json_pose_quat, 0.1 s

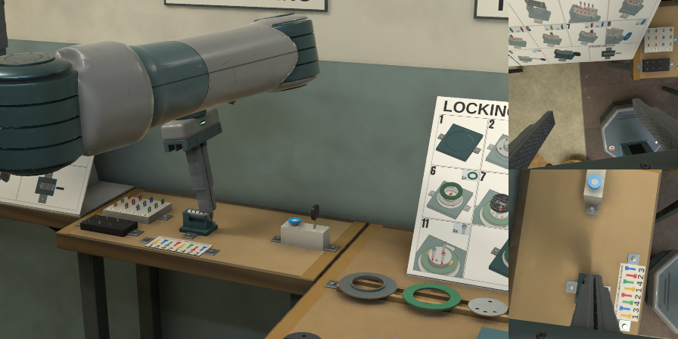R 688 -159 56, -2 -18 -98, -100 9 0, 1. L 613 272 306, 0 0 -100, 0 -100 0, 128. Camera -634 -754 590, 89 34 -31, 35 -94 -2
{"right": {"position": [0.688, -0.159, 0.056], "rotation": [0.065, 0.672, -0.736, 0.060], "gripper": 0.001}, "left": {"position": [0.613, 0.272, 0.306], "rotation": [0.001, 1.000, 0.001, -0.001], "gripper": 0.128}}

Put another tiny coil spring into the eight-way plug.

{"right": {"position": [0.688, -0.156, 0.054], "gripper": 0.003}, "left": {"rotation": [0.001, 1.000, 0.002, -0.001]}}
